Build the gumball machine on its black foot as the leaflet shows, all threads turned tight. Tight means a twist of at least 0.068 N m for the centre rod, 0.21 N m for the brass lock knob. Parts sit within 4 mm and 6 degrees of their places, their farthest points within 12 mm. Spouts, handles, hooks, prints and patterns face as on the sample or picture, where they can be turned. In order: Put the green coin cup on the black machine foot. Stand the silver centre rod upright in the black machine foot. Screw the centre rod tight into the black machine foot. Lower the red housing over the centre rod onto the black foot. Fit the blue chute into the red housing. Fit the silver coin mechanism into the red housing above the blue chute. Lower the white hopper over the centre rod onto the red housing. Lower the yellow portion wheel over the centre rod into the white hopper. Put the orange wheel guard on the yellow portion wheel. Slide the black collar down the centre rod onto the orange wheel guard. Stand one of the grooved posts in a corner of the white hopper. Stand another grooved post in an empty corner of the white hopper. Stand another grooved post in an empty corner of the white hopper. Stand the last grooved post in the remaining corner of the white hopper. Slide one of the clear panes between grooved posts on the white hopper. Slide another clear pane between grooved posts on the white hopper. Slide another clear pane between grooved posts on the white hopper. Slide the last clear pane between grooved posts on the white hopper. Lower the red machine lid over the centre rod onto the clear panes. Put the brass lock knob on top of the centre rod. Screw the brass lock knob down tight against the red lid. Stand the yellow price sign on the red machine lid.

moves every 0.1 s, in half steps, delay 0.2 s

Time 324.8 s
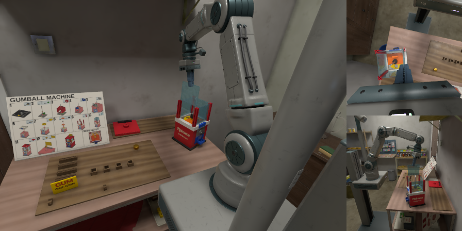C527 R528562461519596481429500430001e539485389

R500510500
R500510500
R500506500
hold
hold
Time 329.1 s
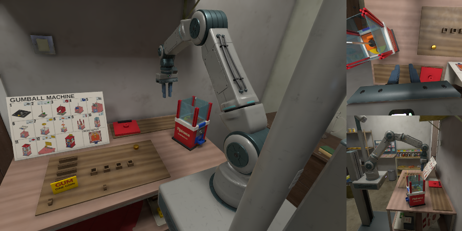C527 R492586471508600496415505448046e521499399

R399580531515520507500
R402582531517518509500
R403582529517518509500
R403584529515518507500
R403584529514518509500
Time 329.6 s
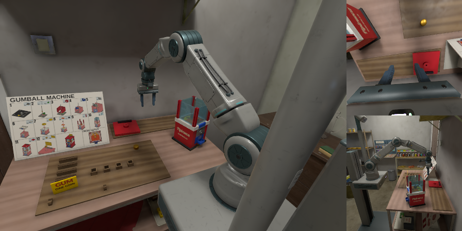C527 R466606479502600509407505464055e506516405

R405586531515518507500
R409584530515518507500
R420584524513516507500
R439576520511512506500
R466560514507506504500
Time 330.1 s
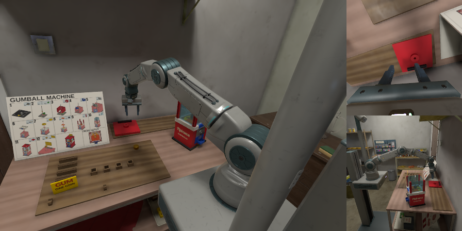C527 R442627486498598521402503481055e493544408

R483542508504502501500
R496522504
R499508501501500501500
R501500501
hold
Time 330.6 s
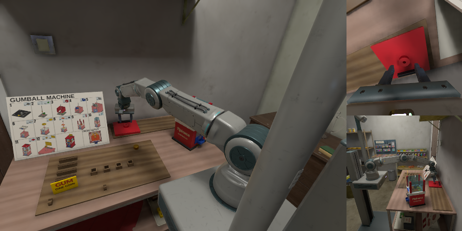C527 R435639489498597525401501485055e491557409

hold
R500500500
hold
hold
R499516501
R500532503
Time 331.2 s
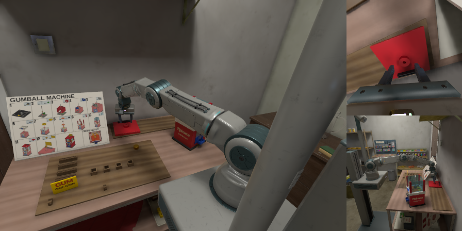C527 R435639489497597525401501485055e491557409

R500540503
R500534500
R500520500
hold
hold
